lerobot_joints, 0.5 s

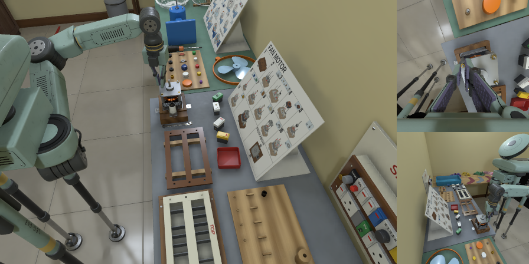R joints -107 109 77 103 69 98 -73, 511 372 132, 0 0 -100, 96 -28 0, 7. Torso joints 552. Base. Camera 571 -477 770, 6 66 -75, 99 -14 -4
{"j1.pos": -107.3, "j2.pos": 108.7, "j3.pos": 76.7, "j4.pos": 102.6, "j5.pos": 68.6, "j6.pos": 98.5, "j7.pos": -73.1, "grip.pos": 6, "t1.pos": 552.4, "forward.pos": 0.0, "left.pos": 0.0, "turn_left.pos": 0.0}

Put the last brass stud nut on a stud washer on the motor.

{"j1.pos": -107.2, "j2.pos": 105.4, "j3.pos": 74.5, "j4.pos": 102.7, "j5.pos": 71.1, "j6.pos": 101.2, "j7.pos": -22.0, "grip.pos": 4, "t1.pos": 553.4, "forward.pos": 0.0, "left.pos": 0.0, "turn_left.pos": 0.0}
